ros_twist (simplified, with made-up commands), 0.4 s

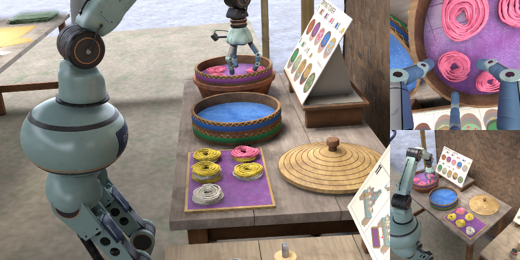R 473 298 145, 0 0 -100, 67 75 0, 83, tips 0 -50 147, 43 25 147, -42 25 147. Base. Camera 387 -1579 690, -5 92 -38, 100 2 -8

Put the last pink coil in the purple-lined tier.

twist: {linear: {x: -0.014, y: -0.147, z: 0.066}, angular: {x: -0.01, y: 0.00, z: 0.21}}
gripper: {position: 0.089}
thumb: {thumb_x: 0.000, thumb_y: -0.004, thumb_z: 0.000}
index: {index_x: 0.003, index_y: 0.002, index_z: 0.000}
middle: {middle_x: -0.003, middle_y: 0.003, middle_z: 0.000}
cmd_vel: {linear: {x: 0.000, y: 0.000}, angular: {z: 0.000}}
